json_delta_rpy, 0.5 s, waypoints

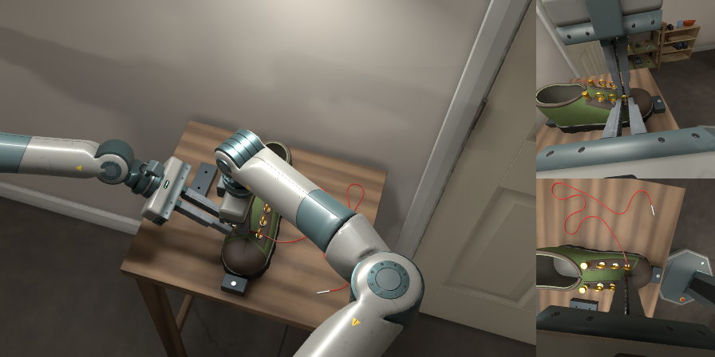R 618 -27 100, 0 0 -100, -98 -19 0, 3. L 611 10 90, 16 -85 -50, -98 -19 0, 13. Base. Camera 96 -354 1279, 47 24 -85, 47 -88 1

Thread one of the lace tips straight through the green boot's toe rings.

{"right": {"position": {"x": 0.0, "y": 0.2, "z": 0.2}, "grip": 0.00}, "left": {"position": {"x": 0.1, "y": -0.2, "z": 0.0}, "rotation": {"roll": 0.5, "pitch": 0.1, "yaw": 0.4}, "grip": 0.00}, "base": {"forward": 0.2, "left": 0.0, "turn_left": 0.0}}
